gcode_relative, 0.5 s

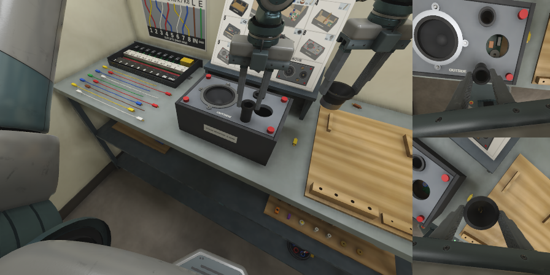R 657 -173 1020, 0 0 -100, 34 -94 0, 77. L 547 53 993, 0 0 -100, 10 -100 0, 40. Base. Camera 129 26 1323, 60 22 -77, 34 -94 0

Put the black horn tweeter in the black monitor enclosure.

T1 G91 G1 X0.0 Y0.0 Z0.0 A0.0 B0.0 C0.0 S66.7
T2 G91 G1 X-0.1 Y0.3 Z-46.1 A0.0 B0.0 C0.0 S29.7
